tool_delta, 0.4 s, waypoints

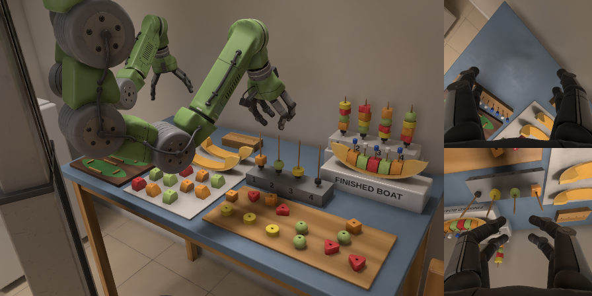R 115 374 947, 27 92 29, -73 -1 69, 37, tips 18 -27 146, 18 26 146, -18 26 147, -18 -26 147. L -228 409 1408, 8 98 19, 99 -10 7, 126, tips 18 74 147, 18 -74 147, -18 -74 147, -18 74 147. Base. Camera 583, -3 43 90, 100 8 0

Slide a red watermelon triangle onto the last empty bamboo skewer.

R547374507521500548504t500498500i500502500m500502500r500498500 L500500500 B500500500
